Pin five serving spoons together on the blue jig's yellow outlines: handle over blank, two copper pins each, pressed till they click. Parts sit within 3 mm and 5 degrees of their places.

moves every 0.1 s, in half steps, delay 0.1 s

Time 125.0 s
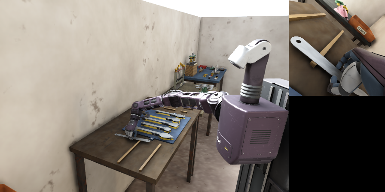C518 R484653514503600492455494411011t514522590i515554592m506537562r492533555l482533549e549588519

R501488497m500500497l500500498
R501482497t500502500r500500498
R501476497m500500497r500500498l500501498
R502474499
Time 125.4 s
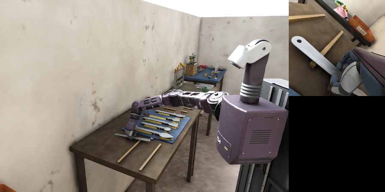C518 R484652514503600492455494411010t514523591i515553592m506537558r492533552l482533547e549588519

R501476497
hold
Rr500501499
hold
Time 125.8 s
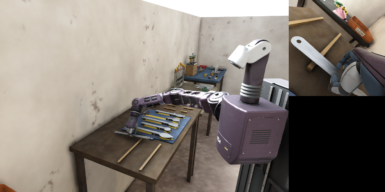C518 R484648514503600492455494411010t514523591i515553592m506537556r492533551l482534545e551586520

hold
R503484501
R504468505
R514448522
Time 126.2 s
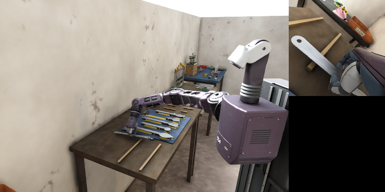C518 R484647515503600492455494411010t514523591i515553592m506537556r492534550l482534545e551586520

R522442536500502500500e521470513
R522456536500516500500
R516476523500532500500
R513490516500540500500
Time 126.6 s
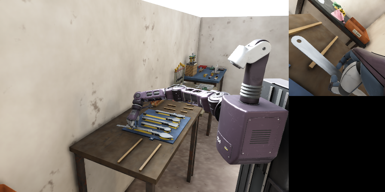C518 R487638520502600492452494412010t514523591i515553592m506537556r492534550l482534545e555581523

R511492515500542500500
R511494517500542500500
R512494519500542500500
R516494522500542500500
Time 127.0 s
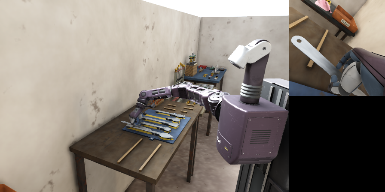C518 R489636524500600491430494429010t514523591i515553592m506537556r492534550l482534545e564578527

R517496525500542500500
R519496529500542500500
R520498531500542500500
R520498531500540500500
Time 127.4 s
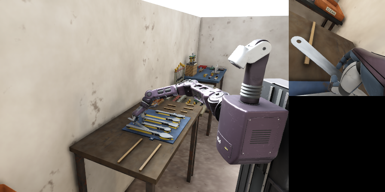C518 R492636529498600491413494452010t514523591i515553592m506537556r492534550l482534545e573575529

R520498531502540499500
R520498533502542499500
R520498533501542502500
R520498533501542502500
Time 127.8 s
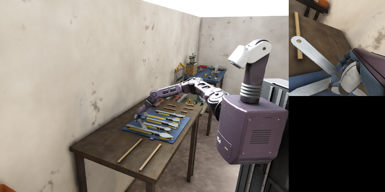C518 R496636536496600493403494478010t514523591i515553592m506537556r492534550l482534545e580571530

R520498533500542500500
R520498533500542500500
R520498533500542500500
R518498532500542500500e515492500
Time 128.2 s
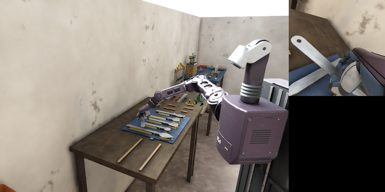C518 R500636543494600494400494506010t514523591i515553592m506537556r492534550l482534545e585568530

R518498532500542500500
R518498532500542500500
R520498533502542499500
R520498533501544497500
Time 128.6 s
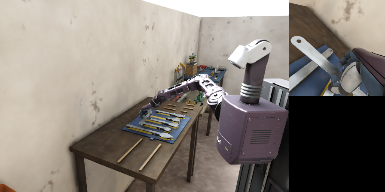C518 R503636550492600496406494533010t514523591i515553592m506537556r492534550l482534545e588566530

R518498532499544498500
R518498532499542498500
R518498532498542496500
R520498533498542496500
